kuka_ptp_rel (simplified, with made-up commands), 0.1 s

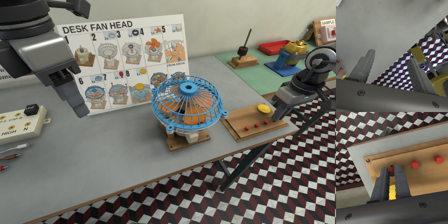R joints 97 62 -108 92 -87 78 8, 463 -357 39, 0 0 -100, -35 94 0, 11. L joints 132 54 -105 126 121 -92 30, 313 190 227, 0 0 -100, -63 -78 0, 58. Torso joints 361. Base. Head 2 47. Camera 120 3 413, 68 3 -73, 4 -100 0

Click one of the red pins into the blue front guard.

R: PTP_REL {A1 1.51, A2 -0.46, A3 1.05, A4 0.87, A5 0.71, A6 2.21, A7 0.40}
R: GRIP(0.0)
